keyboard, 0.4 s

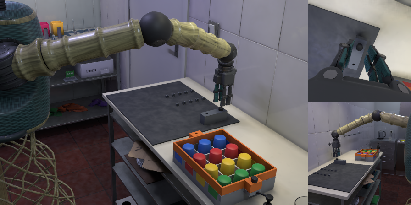R 321 733 1549, 0 100 0, 46 0 -89, 40. Base. Camera 841, 0 44 90, 100 -1 0

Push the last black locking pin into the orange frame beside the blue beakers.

> f29
